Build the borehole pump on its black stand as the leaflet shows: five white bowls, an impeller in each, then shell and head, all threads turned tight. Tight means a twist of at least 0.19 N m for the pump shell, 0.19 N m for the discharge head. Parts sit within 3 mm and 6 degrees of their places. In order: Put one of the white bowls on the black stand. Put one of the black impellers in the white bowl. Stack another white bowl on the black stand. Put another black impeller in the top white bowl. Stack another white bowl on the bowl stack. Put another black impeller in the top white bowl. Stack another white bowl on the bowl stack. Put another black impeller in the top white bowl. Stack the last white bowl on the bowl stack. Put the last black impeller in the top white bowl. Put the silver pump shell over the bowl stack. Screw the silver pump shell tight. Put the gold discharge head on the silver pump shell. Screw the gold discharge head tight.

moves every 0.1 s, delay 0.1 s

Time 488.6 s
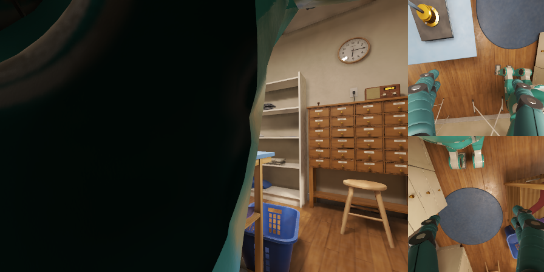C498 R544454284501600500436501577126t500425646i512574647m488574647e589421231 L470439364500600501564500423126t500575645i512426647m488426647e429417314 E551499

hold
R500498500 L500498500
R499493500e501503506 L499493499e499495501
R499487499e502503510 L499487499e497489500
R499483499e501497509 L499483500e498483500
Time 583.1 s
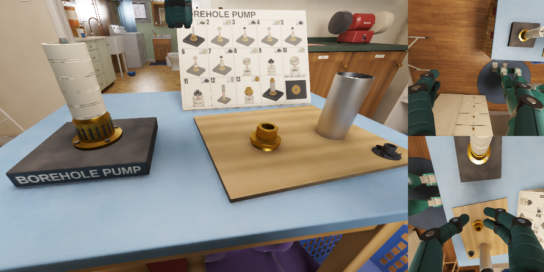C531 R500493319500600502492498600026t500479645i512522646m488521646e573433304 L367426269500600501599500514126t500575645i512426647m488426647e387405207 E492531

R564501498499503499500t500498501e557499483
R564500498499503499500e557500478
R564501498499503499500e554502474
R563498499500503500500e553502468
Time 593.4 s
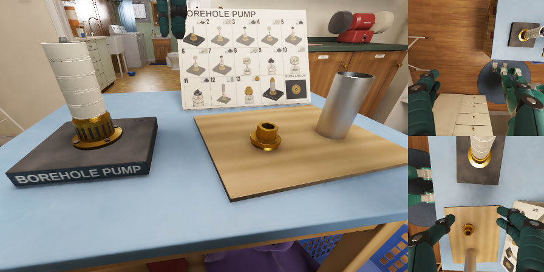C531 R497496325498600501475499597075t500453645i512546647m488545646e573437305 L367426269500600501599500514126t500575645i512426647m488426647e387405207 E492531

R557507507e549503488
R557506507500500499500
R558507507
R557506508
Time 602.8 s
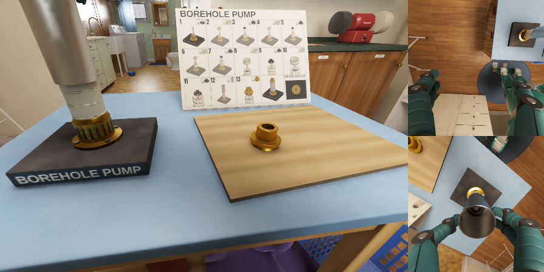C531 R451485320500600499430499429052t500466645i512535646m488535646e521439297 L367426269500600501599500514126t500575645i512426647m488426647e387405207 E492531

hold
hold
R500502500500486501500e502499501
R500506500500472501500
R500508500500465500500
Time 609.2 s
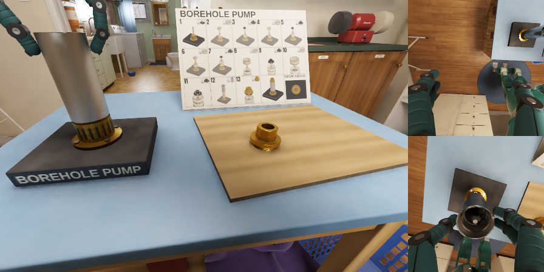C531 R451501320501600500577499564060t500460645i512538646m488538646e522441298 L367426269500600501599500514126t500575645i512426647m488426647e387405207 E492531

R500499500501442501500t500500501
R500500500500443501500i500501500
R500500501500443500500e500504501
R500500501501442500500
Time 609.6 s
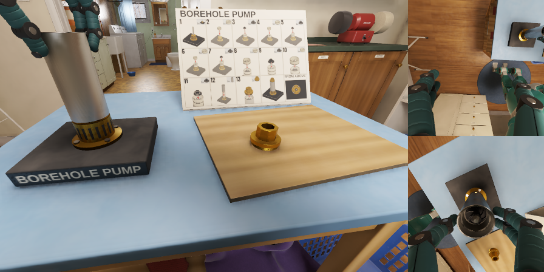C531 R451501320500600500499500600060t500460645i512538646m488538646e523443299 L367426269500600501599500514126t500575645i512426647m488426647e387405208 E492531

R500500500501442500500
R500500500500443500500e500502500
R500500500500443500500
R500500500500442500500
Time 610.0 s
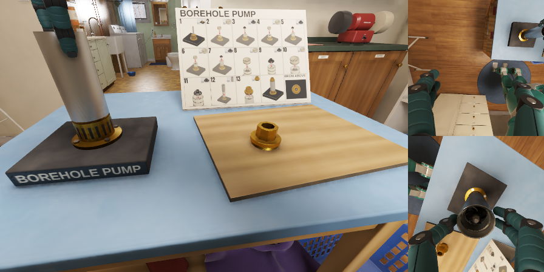C531 R451501321499600500422499563060t500460646i512538646m488538646e523445299 L367426269500600501599500514126t500575645i512426647m488426647e387405207 E492531

R500501500500442500500
R499500500501443501500e499502501
R499500500501443500500
R500500500501442500500
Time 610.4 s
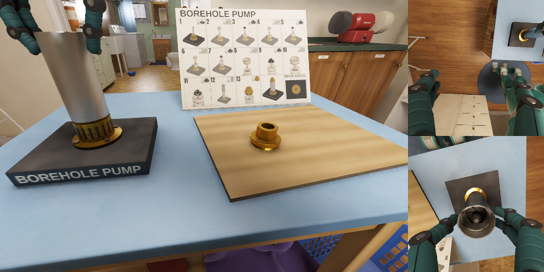C531 R451501321499600500405499469060t500460646i512538646m488538646e523446299 L367426269500600501599500514126t500575645i512426647m488426647e387405208 E492531

R500500500500442500500e500501499
R500500500500443500500
R499500499500445500500
R500501499500452500500
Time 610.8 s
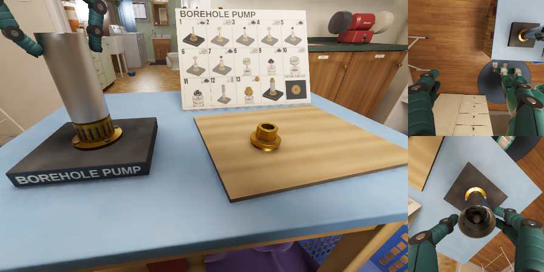C531 R451501320500600499462499408060t500460646i512538646m488538646e522448299 L367426269500600501599500514126t500575645i512426647m488426647e387405207 E492531

R500499500501463500500t500504500i500496500m500496500
R500500501501480500500t500505500i500495500m500495500
Rt500505500
R500500500500499500500t500501500i500500501m500499500
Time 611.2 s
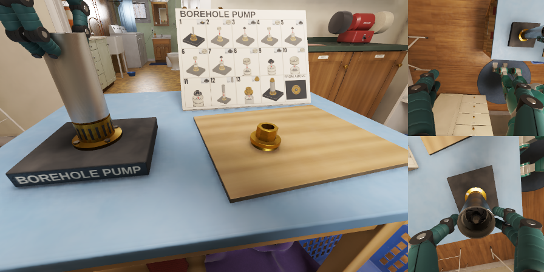C531 R451501321500600500496500400055t500463646i512535646m488535646e522449299 L367426269500600501599500514126t500575645i512426647m488426647e387405207 E492531

Rt500508498i500494499m500494499
Rt500517496i500488498m500488498
R500500500500504500500t500523494i500483497m500483497
R500500500500520500500e501496500
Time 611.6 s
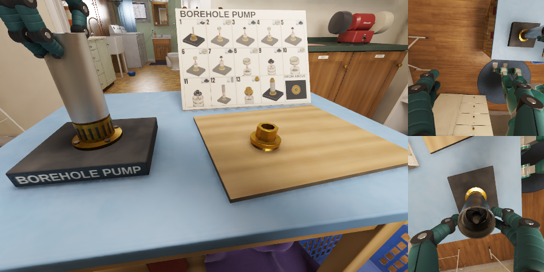C531 R451501321500600500495500400052t500465645i512534646m488534646e522449299 L367426269500600501599500514126t500575645i512426647m488426647e387405207 E492531

R500500500500538500500t500522494i500483496m500482496
R500500500499548500500t500521495i500484497m500483497
R500500500499552500500t500520495i500485497m500484497e501497500
R500500500500553500500t500519495i500486497m500485497
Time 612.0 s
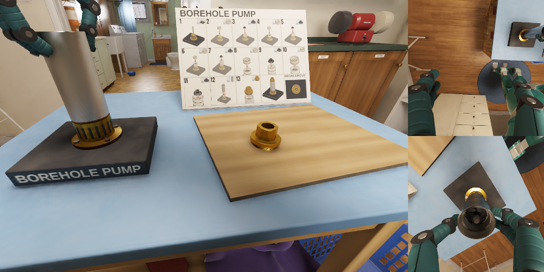C531 R451501321500600499441499419051t500465645i512534646m488534646e522447299 L367426269500600501599500514126t500575645i512426647m488426647e387405208 E492531

R500500500500552500500t500519496
R500500500499552500500t500518496i500487498e501496500
R500500501499553500500m500486498
R500500501500553500500
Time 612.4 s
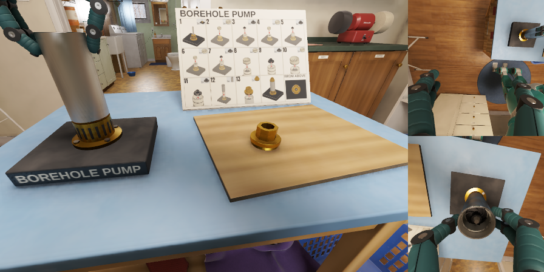C531 R451501320499600499401499487051t500465645i512534646m488534646e523446299 L367426269500600501599500514126t500575645i512426647m488426647e387405208 E492531

R500500501500553500500
R500500501500553500500e500495499
R500500501500552500500
R501500501499552500500
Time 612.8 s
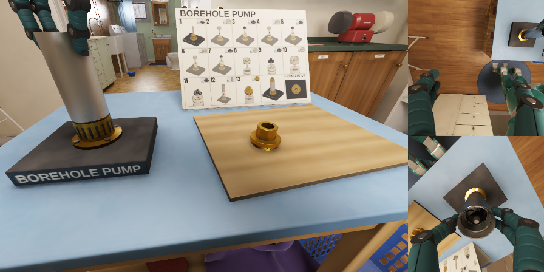C531 R451501320499600501422499562051t500465645i512534647m488534646e523445299 L367426269500600501599500514126t500575645i512426647m488426647e387405207 E492531

R501500501499553500500t500517497i500488498m500487498e500495499
R501500501500553499500
R501500500500552499500t500516497
R501500500499552500500i500489498m500488498e500495499
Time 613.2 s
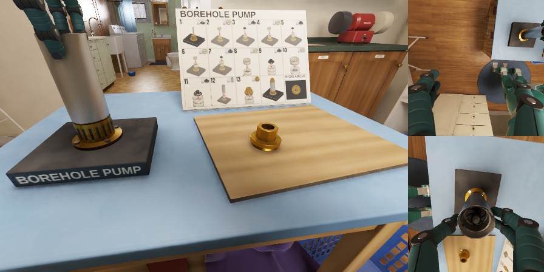C531 R451501320500600501500499600052t500465646i512534647m488533647e523443299 L367426269500600501599500514126t500575645i512426647m488426647e387405207 E492531

R501501500499553500500
R501501500500553500500
R501500500500553499500
R501500500499553499500i500490498e498495497
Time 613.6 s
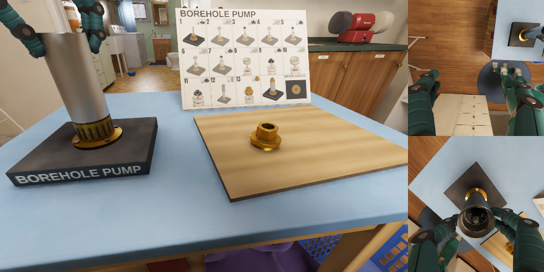C531 R451501320500600501565499576052t500465646i512533647m488533647e522441298 L367426269500600501599500514126t500575645i512426647m488426647e387405208 E492531

R501501500499551500500t500516497m500489498
R501501500500544500500
R501500500500535500500
R501500500500521500500
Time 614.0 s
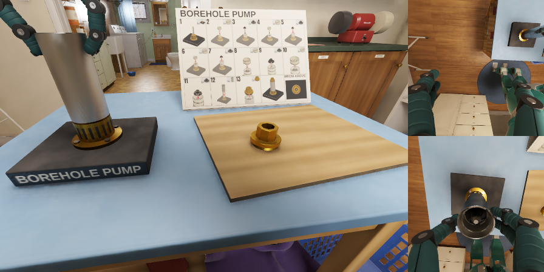C531 R451501320501600501599499515052t500464646i512533647m488533646e521440297 L367426269500600501599500514126t500575645i512426647m488426647e387405208 E492531

Re500496499
hold
hold
Rt500512498i500492499m500491499
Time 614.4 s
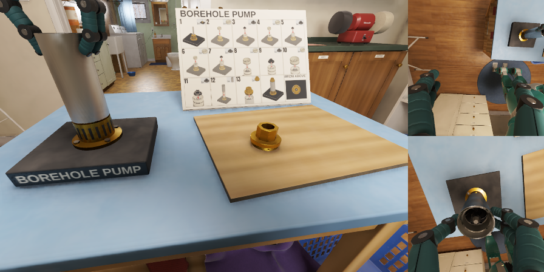C531 R451501320501600501600499503053t500463646i512534647m488533647e521439297 L367426269500600501599500514126t500575645i512426647m488426647e387405207 E492531

Rt500504500i500497500m500497500
Rt500499500i500501500m500501500
Rt500498500i500502500m500502500
Rt500497500i500504500m500504500
hold
Rt500498500
hold
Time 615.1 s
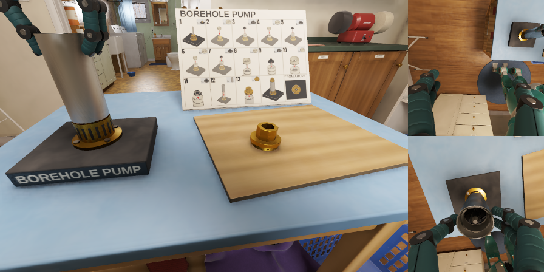C531 R451501320501600501600499503059t500460646i512537647m488537647e521439297 L367426269500600501599500514126t500575645i512426647m488426647e387405207 E492531

R500500500500496500500t500500499i500501500m500501500
R500500500500478500500i500501500m500501500
R500500500500458500500t500501500
R500500500500448500500i500501500m500501500
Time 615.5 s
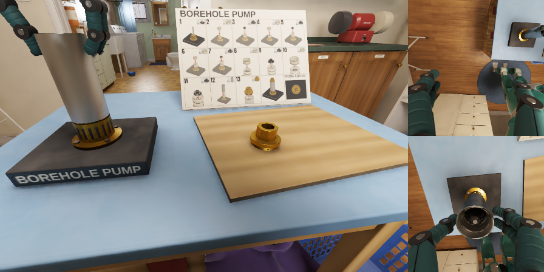C531 R451501320501600501593499536060t500460645i512538647m488538647e522440297 L367426269500600501599500514126t500575645i512426647m488426647e387405207 E492531

R500501500500444500500e501503501
R500500500500443500500
R500499500501443501500
R500500500500443501500
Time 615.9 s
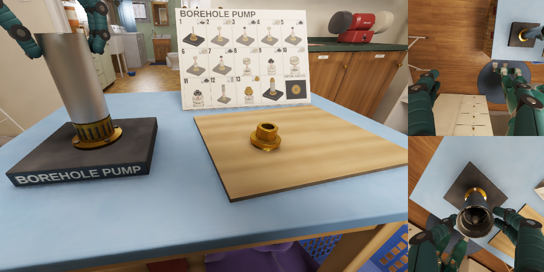C531 R451501320500600501534499594060t500460646i512538647m488538647e523442298 L367426269500600501599500514126t500575645i512426647m488426647e387405207 E492531

R500500500500442500500e501504501
R500500500501442500500
R500500500501442500500
R500501501500443500500e500502500
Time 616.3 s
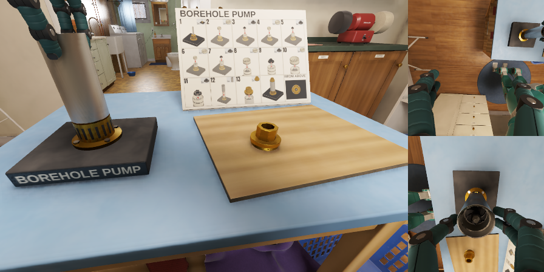C531 R451501320499600501458499591060t500461646i512538647m488538647e523445299 L367426269500600501599500514126t500575645i512426647m488426647e387405207 E492531

R499500501500443500500
R499499500500442500500
R500501500500442500500
R500500500501442501500e501501501
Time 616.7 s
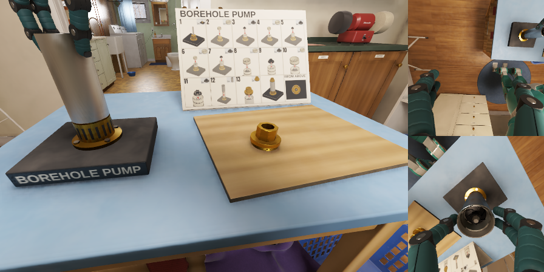C531 R451501321500600500403500525060t500461646i512538647m488538647e523447299 L367426269500600501599500514126t500575645i512426647m488426647e387405207 E492531

R500500500501443500500
R500500500501443500500
R499501499500442500500
R499500500500442500500e498502499
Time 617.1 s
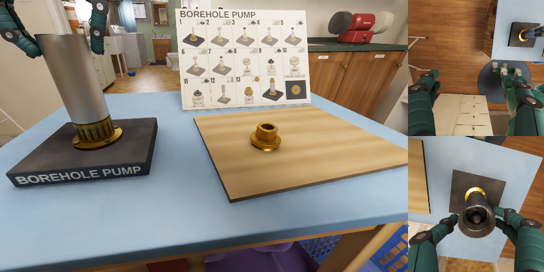C531 R451501321499600500419499442060t500461646i512538647m488538647e522448299 L367426269500600501599500514126t500575645i512426647m488426647e387405207 E492531

R500500500500444500500
R500499500501452500500
R500500500501464500500t500504500i500496500m500496500
R500500500500480500500t500505500i500495500m500495500
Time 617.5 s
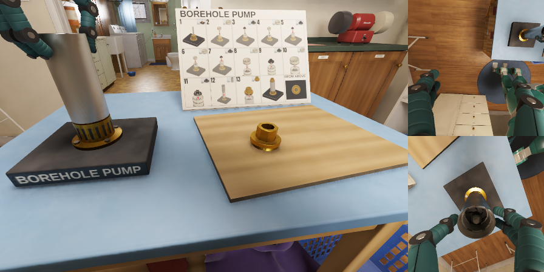C531 R451501321500600500488500401060t500461646i512538647m488538647e522449299 L367426269500600501599500514126t500575645i512426647m488426647e387405207 E492531

Rt500505500i500495500m500495500
Rt500502500i500499500m500499500
R500500500500500500500t500510498i500493499m500493499
Rt500518495i500487497m500487497
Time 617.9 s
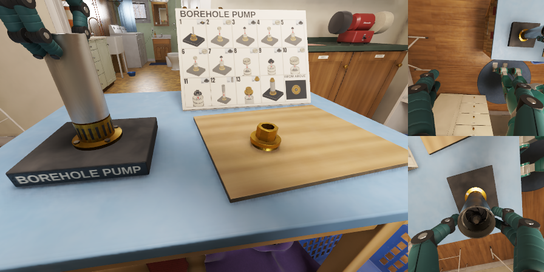C531 R451501321500600499494499400054t500464646i512535647m488535647e522449299 L367426269500600501599500514126t500575645i512426647m488426647e387405207 E492531

R500500500500504500500t500523493i500483496m500483496
R500500499500522500500t500521495e501496500
R500500499500542500500t500521495i500483497m500483497
R500500500500553500500i500484497m500484497
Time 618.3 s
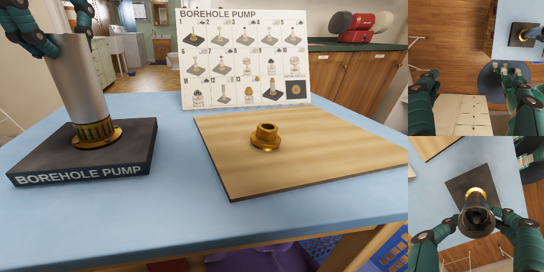C531 R451501320500600500462500408051t500465645i512534646m488534646e522448299 L367426269500600501599500514126t500575645i512426647m488426647e387405207 E492531

R500500500499556500500t500520495i500485497m500485497e501497500
R500500500499557500500t500519495
R500500500500558500500t500518496i500486498m500486498
R500500500500558500500e502495500
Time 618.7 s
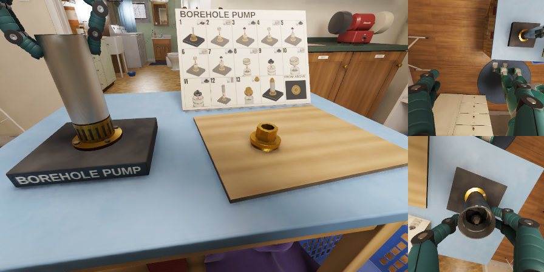C531 R451502320499600500405499470051t500465645i512534646m488534646e523448299 L367427269500600501599500514126t500575645i512426647m488426647e387405207 E492531

R500500500499558500500
R500500500499558500500
R500500501499558500500e500497500
R500500501500558500500
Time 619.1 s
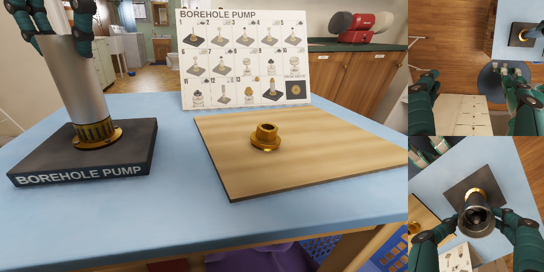C531 R451501320499600500423499563052t500465645i512534647m488534647e523445299 L367426269500600500599500514126t500575645i512426647m488426647e387405208 E492531

R500500501500558499500t500517496i500487497m500487497
R501500501499558499500i500488498m500488498e498495498
R501500501499558500500
R501500500500558500500e500494499
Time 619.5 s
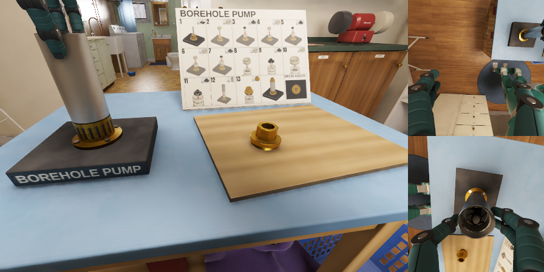C531 R451501320500600500489499599052t500465645i512534647m488534646e523444299 L367426269500600501599500514126t500575645i512426647m488426647e387405208 E492531

R501500500500558500500
R501500500499557500500
R501500500499558500500e498494498
R501501500499558499500
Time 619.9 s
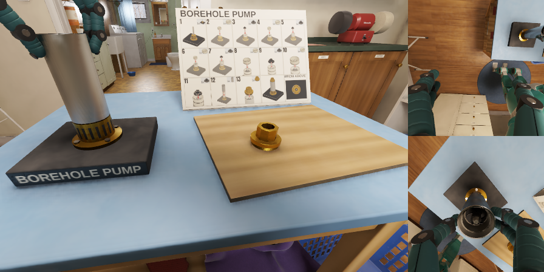C531 R451501320500600501569499572052t500465645i512534647m488534646e522441298 L367426269500600501599500514126t500575645i512426647m488426647e387405207 E492531

R501500500499556499500
R501500500499548500500e499494498
R501501500500537500500
R501501500500520500500
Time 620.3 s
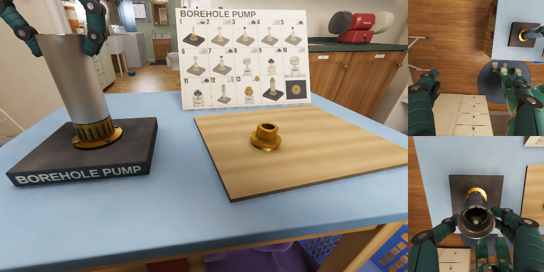C531 R451501320501600501600499508052t500465645i512534647m488534646e521439297 L367426269500600501599500514126t500575645i512426647m488426647e387405207 E492531

hold
R501500500500501500500
hold
hold
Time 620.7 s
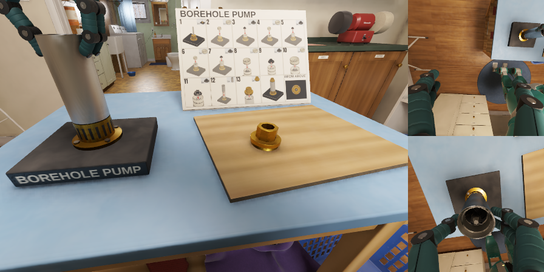C531 R451501320501600501600499502053t500464646i512534647m488534647e521439297 L367426269500600501599500514126t500575645i512426647m488426647e387405207 E492531

Rt500513498i500491499m500491499
Rt500504500i500497500m500497500
Rt500499500i500501500m500501500
Rt500498500i500502500m500502500
Rt500497500i500504500m500504500
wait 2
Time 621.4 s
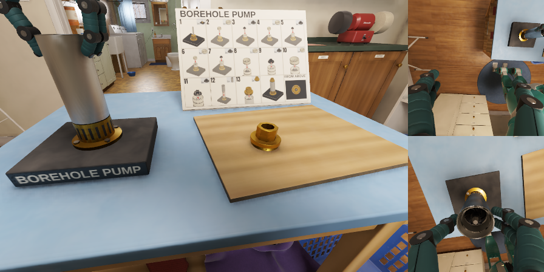C531 R451501320501600501600499502059t500461646i512537647m488537647e521439297 L367426269500600501599500514126t500575645i512426647m488426647e387405207 E492531

hold
R500500500500496500500i500501500m500501500
R500500500500478500500
R500500500500459500500
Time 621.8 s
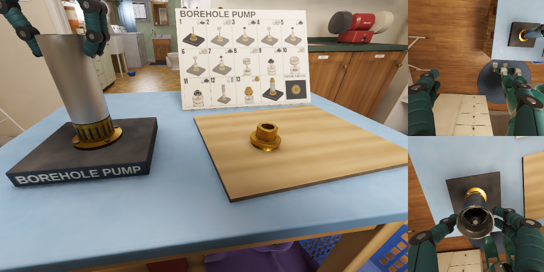C531 R451501320501600501599499517060t500460646i512538647m488538647e521440297 L367426269500600501599500514126t500575645i512426647m488426647e387405207 E492531

R500500500500449500500
R500500500500445500500e502502501
R500500500500444500500
R500500500500444501500
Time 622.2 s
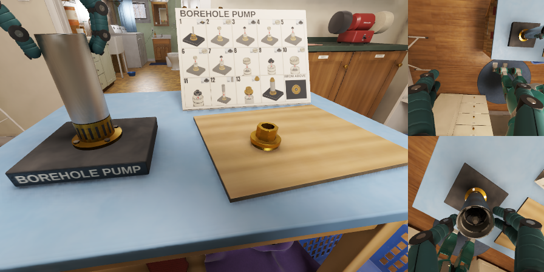C531 R451501320501600501555499583060t500460646i512538647m488538647e522441298 L367426269500600501599500514126t500575645i512426647m488426647e387405208 E492531

R500500500500444501500
R501500501501443500500e503502501
R500500500501443500500
R500500500500444500500
